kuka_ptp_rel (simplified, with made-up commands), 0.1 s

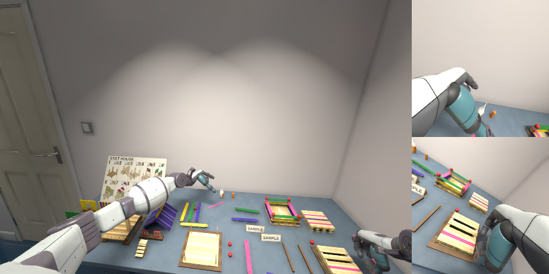R joints 66 19 -34 76 39 -70 -1, 886 -98 88, 0 0 -100, 88 48 0, 6, tips 24 39 133, 27 77 135, 9 54 92. L joints 41 58 -17 75 79 -25 47, 835 605 139, 58 -62 -54, -73 -68 -1, 83, tips 21 12 152, 22 -127 153, 9 -55 93. Torso joints 499. Base. Camera 174 63 712, 71 64 -30, 67 -74 0

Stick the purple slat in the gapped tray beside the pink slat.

R: PTP_REL {A1 -1.21, A2 -0.31, A3 -0.65, A4 2.80, A5 -2.12, A6 -0.95, A7 2.71}
R: GRIP(6.4)
L: PTP_REL {A1 0.49, A2 0.13, A3 -0.37, A4 1.88, A5 -8.39, A6 -4.71, A7 7.66}
L: GRIP(63.7)
L: SET_thumb({thumb_x 0.0, thumb_y -3.5, thumb_z -0.6})
L: SET_index({index_x 0.7, index_y 3.8, index_z -0.5})
